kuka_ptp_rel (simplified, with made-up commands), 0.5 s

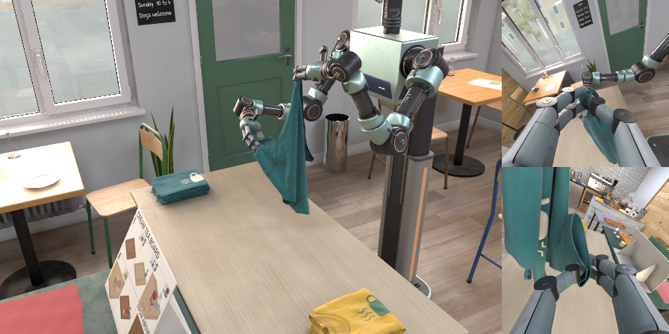R joints 31 2 76 68 -87 -8, 616 -41 339, 18 91 -37, 91 0 42, 0, tips 0 -5 146, 12 5 146, -12 6 148. L joints 45 18 108 92 -98 40, 513 96 624, 12 -94 -32, -93 0 -38, 0, tips 0 5 146, 12 -6 148, -12 -3 147. Torso joints 858. Base. Camera 1296 1444 1035, -36 -83 -43, -91 42 -4

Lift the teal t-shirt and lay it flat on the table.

R: PTP_REL {A1 0.03, A2 -0.02, A3 -0.12, A4 0.06, A5 0.10, A6 -0.05}
R: GRIP(51.1)
R: SET_thumb({thumb_x 0.0, thumb_y -32.4, thumb_z 4.0})
R: SET_index({index_x 0.0, index_y 26.3, index_z 2.5})
R: SET_middle({middle_x 0.0, middle_y 28.8, middle_z 2.9})
L: PTP_REL {A1 -0.01, A2 0.07, A3 -0.03, A4 0.07, A5 0.03, A6 -0.03}
